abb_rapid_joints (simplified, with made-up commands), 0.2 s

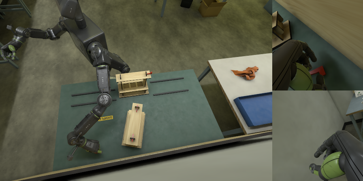R joints 31 42 -10 123 52 -58 88, 529 -168 331, 37 88 -31, 92 -38 1, 7, tips 15 31 125, 15 62 125, 6 44 74, -10 40 66, -22 39 59. L joints 54 56 -58 53 37 -92 131, 460 648 26, 17 15 -97, 66 -75 0, 19, tips 17 -23 106, 17 -71 108, 6 -43 74, -10 -40 66, -22 -39 60. Torso joints 439. Base. Camera 275 825 1050, -32 -32 -89, -76 65 4
T_ROB_R: MoveAbsJ [30.6,42.4,-9.6,122.6,51.9,-58.0,87.8], v10, fine, tool0;
T_ROB_R: g_MoveTo 7.0;
T_ROB_R: Set_thumb [14.9,30.9,124.6];
T_ROB_R: Set_index [15.3,62.0,125.3];
T_ROB_R: Set_middle [6.5,43.8,73.9];
T_ROB_R: Set_ring [-9.9,40.2,65.9];
T_ROB_R: Set_little [-21.6,39.2,59.2];
T_ROB_L: MoveAbsJ [54.1,56.1,-58.4,52.6,37.1,-91.7,131.2], v10, fine, tool0;
T_ROB_L: g_MoveTo 19.1;
T_ROB_L: Set_thumb [17.3,-23.1,106.2];
T_ROB_L: Set_index [17.1,-71.0,107.9];
T_ROB_L: Set_middle [6.2,-43.4,74.3];
T_ROB_L: Set_ring [-9.9,-40.2,66.1];
T_ROB_L: Set_little [-21.5,-39.1,59.9];
Set_torso [439.4];
Set_base [0.0,0.0,0.0];

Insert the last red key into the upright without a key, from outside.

T_ROB_R: g_MoveTo 7.1;
T_ROB_R: Set_thumb [15.0,30.9,124.6];
T_ROB_R: Set_index [15.0,62.6,125.4];
T_ROB_R: Set_middle [6.4,43.7,73.9];
T_ROB_R: Set_ring [-10.0,40.1,66.1];
T_ROB_R: Set_little [-21.2,39.1,59.7];
T_ROB_L: MoveAbsJ [53.6,54.4,-58.4,49.3,36.4,-89.7,131.3], v80, fine, tool0;
T_ROB_L: Set_thumb [16.8,-23.3,106.1];
T_ROB_L: Set_index [17.1,-71.1,107.9];
T_ROB_L: Set_middle [5.6,-43.5,74.2];
T_ROB_L: Set_ring [-10.1,-40.3,65.6];
T_ROB_L: Set_little [-20.9,-39.0,59.1];
Set_base [-0.2,0.0,0.0];
